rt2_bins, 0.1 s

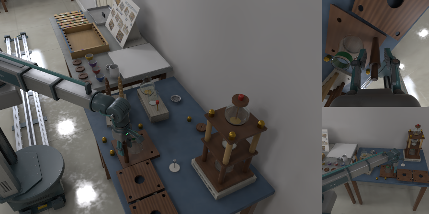R 498 -607 113, 1 1 -100, -87 -50 -1, 42. Camera 297 -1339 1011, 34 66 -67, 89 -46 -1

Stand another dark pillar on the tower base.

0 128 128 132 128 128 128 144
